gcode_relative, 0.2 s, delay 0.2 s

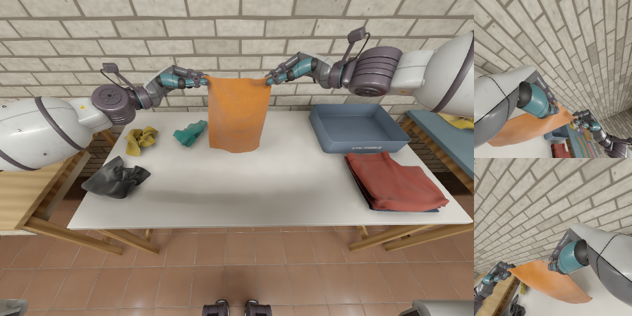R 678 -107 1220, 5 90 -43, 100 -5 -1, 0, tips 20 50 154, 24 68 156, 9 56 81. L 674 104 1220, 1 -100 -2, -100 -1 4, 0, tips 21 -46 154, 25 -66 156, 9 -55 81. Base. Head 0 52. Camera 165 0 1481, 62 0 -79, 0 -100 0

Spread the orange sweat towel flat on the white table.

T1 G91 G1 X0.0 Y-0.8 Z0.2
T2 G91 G1 X0.5 Y0.7 Z0.7 A2.4 B0.1 C-3.3 S0.0
